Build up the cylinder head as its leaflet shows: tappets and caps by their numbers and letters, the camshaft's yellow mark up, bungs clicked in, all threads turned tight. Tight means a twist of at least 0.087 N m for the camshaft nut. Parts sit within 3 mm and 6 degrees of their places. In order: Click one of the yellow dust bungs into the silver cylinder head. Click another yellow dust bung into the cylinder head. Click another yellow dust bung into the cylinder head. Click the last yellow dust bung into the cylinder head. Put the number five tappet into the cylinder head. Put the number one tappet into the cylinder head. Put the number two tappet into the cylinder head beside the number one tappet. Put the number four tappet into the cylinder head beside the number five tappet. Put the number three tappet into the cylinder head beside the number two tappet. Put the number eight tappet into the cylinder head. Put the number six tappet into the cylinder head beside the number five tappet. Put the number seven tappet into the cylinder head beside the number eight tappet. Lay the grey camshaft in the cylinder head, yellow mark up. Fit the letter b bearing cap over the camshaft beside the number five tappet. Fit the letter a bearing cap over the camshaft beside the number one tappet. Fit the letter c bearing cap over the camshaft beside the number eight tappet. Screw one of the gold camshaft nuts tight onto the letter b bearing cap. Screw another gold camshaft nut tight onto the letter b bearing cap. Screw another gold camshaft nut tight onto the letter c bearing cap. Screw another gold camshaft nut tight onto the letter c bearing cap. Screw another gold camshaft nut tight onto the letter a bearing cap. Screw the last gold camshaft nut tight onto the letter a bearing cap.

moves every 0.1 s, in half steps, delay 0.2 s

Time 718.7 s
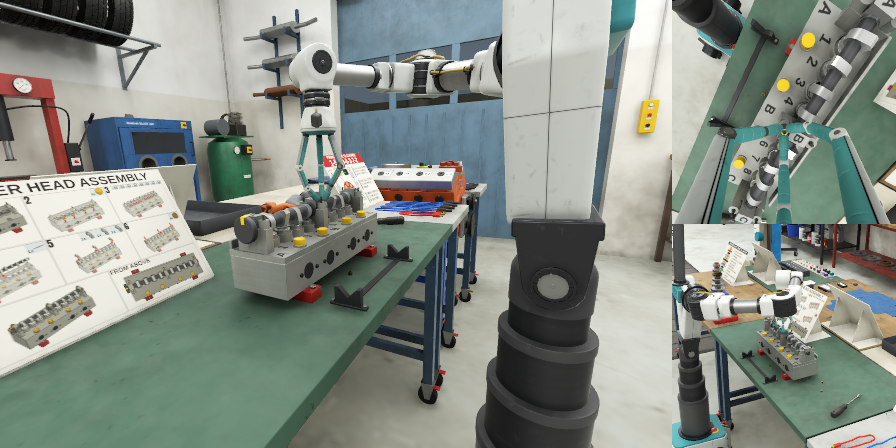C514 R490530445500600500413500549005t500492699i508505699m492505699e564457494

hold
R502498497500502500500i489493495m514493494
R501498498500532500500t500514495i482489491m521489490
R501498498501576498500t500517493i478486489m524487488
R501498498501612498500i477487489
R499494497501630498500m522486489e504490501
R499494497502634501500t500516494i474492489m520483489
R498494499502636501500i472497489m517481489
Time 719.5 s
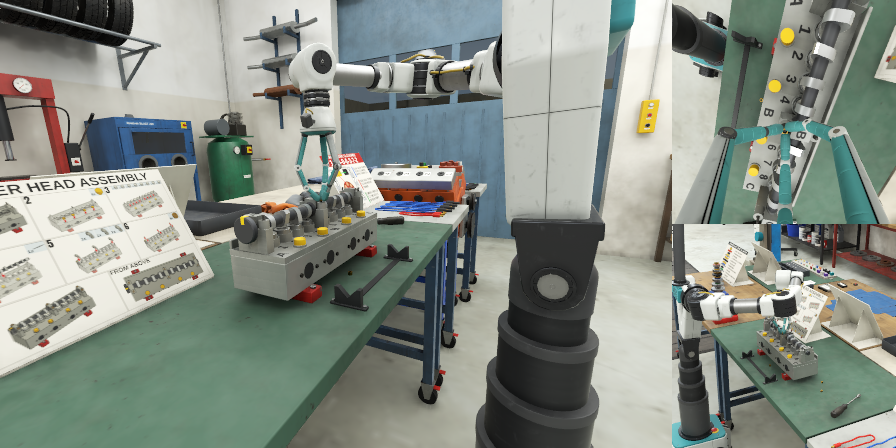C514 R491530445501600500435501576004t500493698i510502699m495507698e564457494

R497494498502636501500i471499489m515480490
R498494499500638500500i471500489m514479490e509488501
R498498499500638500500
R503502499500638500500t500514494i479491490m520488490
R504504498500636500500
